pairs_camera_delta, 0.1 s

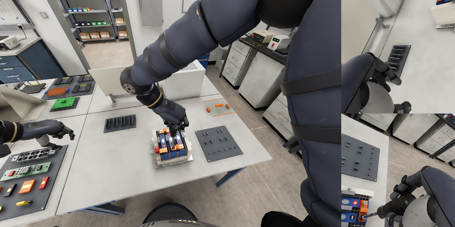R 11 44 462, 0 67 74, 99 11 -10, 22, tips 15 28 124, 24 63 125, 6 67 125, -10 43 56, -22 42 51. L -418 113 480, 0 67 74, -53 63 -57, 19, tips 15 -23 125, 16 -70 125, 6 -43 74, -10 -40 66, -21 -39 59. Base. Camera 675, 0 -67 -74

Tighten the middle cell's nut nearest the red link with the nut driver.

R: position x=+2 y=-1 z=+1 rotation rx=-0.4 ry=-0.2 rz=+0.0 grip=-15 thumb thumb_x=+3 thumb_y=+17 thumb_z=-4 index index_x=-1 index_y=-6 index_z=-2 middle middle_x=+0 middle_y=-8 middle_z=-3 ring ring_x=+0 ring_y=+0 ring_z=+0 little little_x=+1 little_y=-1 little_z=+0 | L: position x=+1 y=-1 z=+1 rotation rx=-0.1 ry=+0.0 rz=+0.0 grip=-1 thumb thumb_x=+0 thumb_y=+0 thumb_z=+0 index index_x=+0 index_y=+0 index_z=+0 middle middle_x=+0 middle_y=-1 middle_z=+0 ring ring_x=+0 ring_y=+0 ring_z=+0 little little_x=+0 little_y=+0 little_z=+0 | base forward=+0 left=+0 turn_left=+0.0
